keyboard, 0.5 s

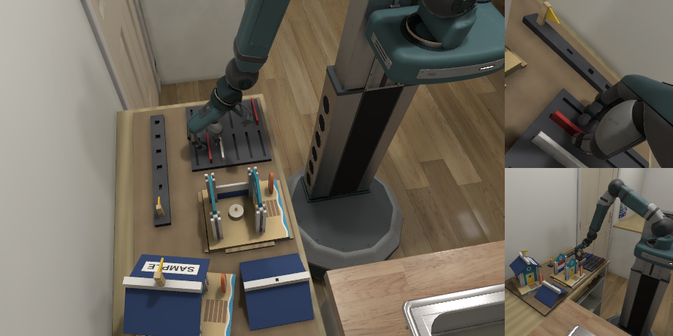R -111 823 629, 8 100 0, -98 8 -17, 13, tips 16 34 124, 21 62 125, 4 61 125. Base. Camera 1741, 0 83 56, 100 -1 0

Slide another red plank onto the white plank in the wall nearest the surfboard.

> a1 f9 x2 thumb 0 2 0 index 0 -1 0 middle -1 -2 0
